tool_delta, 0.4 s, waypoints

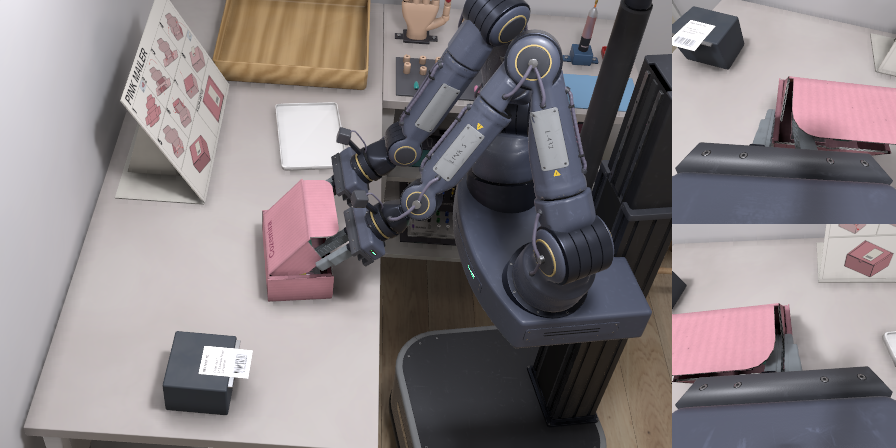R 19 1291 1360, -78 63 -8, -10 1 100, 2. L 44 1287 1199, -77 63 -9, -13 -1 99, 24. Base. Camera 1393, 4 71 71, 100 -5 0

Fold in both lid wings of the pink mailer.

R499500500500500500499 L502493458497496505500 B500500500
